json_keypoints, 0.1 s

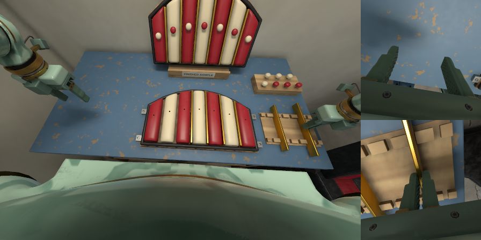R 352 -487 33, 0 0 -100, 0 -100 0, 6. L 375 379 126, 0 0 -100, 0 -100 0, 68. Base. Head 3 66. Camera 156 3 471, 41 2 -91, 5 -100 0
{"right": {"points": [351.1, -486.9, 152.8, 351.6, -474.1, 32.8, 351.5, -500.1, 32.8]}, "left": {"points": [374.2, 379.4, 246.1, 374.6, 335.5, 126.1, 374.9, 423.1, 126.1]}, "base": [0.0, 0.0, 0.000], "head": [0.052, 1.150]}

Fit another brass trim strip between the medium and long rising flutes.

{"right": {"points": [351.1, -486.9, 158.1, 351.8, -477.1, 38.1, 351.7, -497.1, 38.2]}, "base": [-0.1, -0.1, 0.000]}
